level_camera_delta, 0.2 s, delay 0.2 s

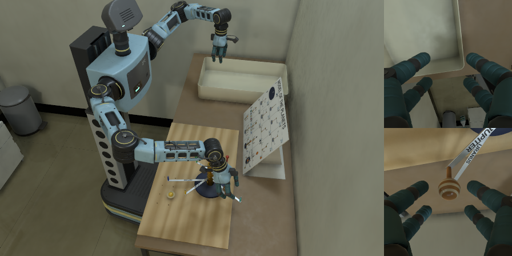R 149 1045 691, 35 93 -13, 35 0 94, 46, tips 19 -31 131, 19 31 131, -19 30 131, -19 -31 131. L 140 903 1416, 0 100 0, -34 0 -94, 43, tips 19 30 131, 19 -29 131, -19 -29 131, -19 29 131. Base. Camera 1175, 0 71 70, 100 0 0

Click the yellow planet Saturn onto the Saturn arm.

R459462495503504508501t500500500i500501501m500500500r500500500 L500500500500500500501t500500500i500500501m500500501r500500501 B500500500
